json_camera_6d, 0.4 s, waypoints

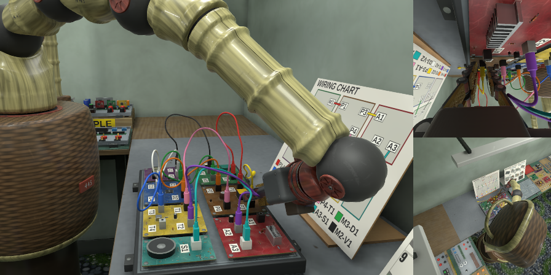R 100 117 679, -29 28 92, -95 6 -32, 21. Base. Camera 1160, 1 -97 -26
{"arm": {"position": [0.100, 0.117, 0.679], "rotation": [0.141, 0.959, -0.245, -0.946, 0.058, -0.319], "gripper": 0.021}, "base": [0.000, 0.000, 0.000]}

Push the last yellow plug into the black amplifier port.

{"arm": {"position": [0.112, 0.070, 0.634], "rotation": [0.141, 0.959, -0.245, -0.946, 0.058, -0.318], "gripper": 0.021}, "base": [0.000, 0.000, 0.000]}
